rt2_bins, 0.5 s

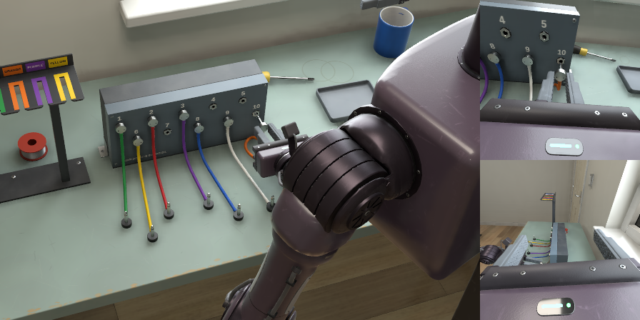R 503 -258 335, 33 94 -7, 94 -32 13, 110. L 482 -51 72, 92 -31 -26, -32 -95 0, 18. Camera -322 732 1199, 50 -45 -74, -62 -78 5

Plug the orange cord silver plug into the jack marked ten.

0 128 128 128 128 128 128 0 146 122 127 128 128 128 255
